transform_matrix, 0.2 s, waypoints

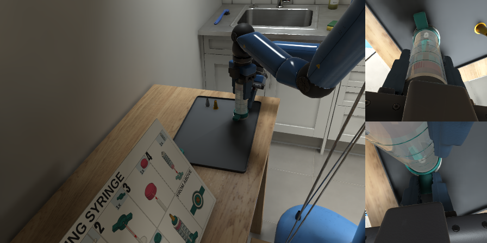R 426 -145 31, 12 57 -81, 98 -20 0, 21. L 435 -101 109, 0 1 -100, 80 -60 0, 48. Base. Camera 238 876 696, 34 -74 -58, -93 -36 -9
right matrix: 0.166 0.979 0.118 0.426 0.796 -0.204 0.570 -0.145 0.582 -0.001 -0.813 0.031; gripper: 0.021
left matrix: 0.598 0.801 -0.001 0.435 0.801 -0.598 0.005 -0.101 0.004 -0.004 -1.000 0.109; gripper: 0.048
base: 0.000 0.000 0.000

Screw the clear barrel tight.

right matrix: 0.161 0.980 0.117 0.426 0.798 -0.199 0.570 -0.146 0.581 0.002 -0.814 0.030; gripper: 0.000
left matrix: 0.806 0.591 0.005 0.436 0.591 -0.806 -0.002 -0.102 0.002 0.005 -1.000 0.109; gripper: 0.043
